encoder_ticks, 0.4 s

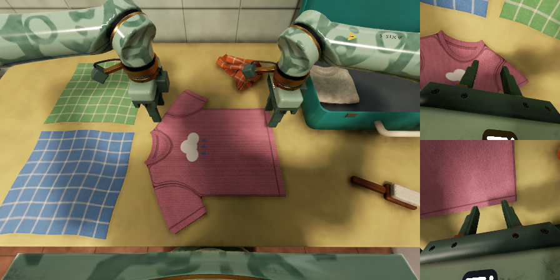R joints 97 40 -93 107 -128 102 -55, 497 -167 832, 0 0 -100, 100 1 0, 46. L joints 102 35 -95 106 -125 102 -51, 499 137 853, 0 0 -100, 100 -1 0, 46. Torso joints 222. Base. Head 0 60. Camera 185 0 1238, 50 0 -87, 0 -100 0
3155,2501,989,3260,590,3212,1419,46,3208,2450,966,3249,631,3204,1463,46,222,0,0,2048,2049,2731

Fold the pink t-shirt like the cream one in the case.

3127,2496,981,3249,574,3185,1430,46,3162,2443,950,3235,603,3160,1480,46,222,0,0,2048,2050,2731
